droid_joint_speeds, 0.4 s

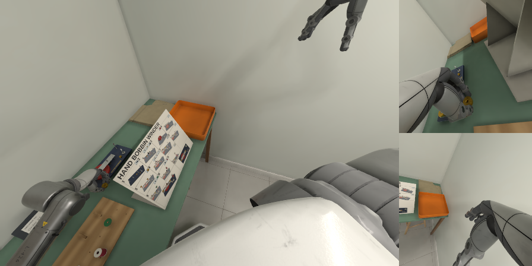R joints -28 91 75 112 101 -98 20, 384 -583 615, 0 0 -100, 100 0 0, 104, tips 9 -10 133, 25 112 135, 7 113 135, -11 113 131. L joints 7 44 -28 121 31 -65 20, 531 270 94, -1 0 -100, -91 42 1, 18, tips 16 -32 134, 26 -66 136, 6 -66 135, -12 -47 60. Torso joints 841. Base. Camera 123 -36 737, 59 -29 -76, -45 -90 0

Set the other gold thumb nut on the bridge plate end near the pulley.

[0.00, 0.00, 0.00, 0.00, 0.00, 0.00, 0.00, 0.00, 0.000, 0.000, 0.000, 0.000, 0.000, 0.000, 0.000, 0.000, 0.000, 0.000, 0.000, 0.000, 0.39, -0.40, 0.00, -0.53, -0.41, -0.25, 0.47, 0.97, 0.000, 0.000, 0.000, 0.000, 0.000, 0.000, 0.000, 0.000, 0.000, 0.000, 0.000, 0.000, 0.000, 0.000, 0.000, 0.000]
